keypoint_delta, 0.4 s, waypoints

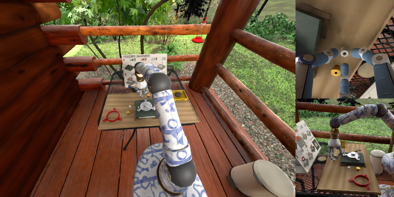R -53 595 618, 1 100 1, 8 -1 100, 30, tips 0 -23 147, 19 11 147, -20 11 146. Camera 1378, 0 73 69, 100 0 0

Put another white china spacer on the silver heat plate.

R500521500501500508500500492t500505500i496497500m504498500
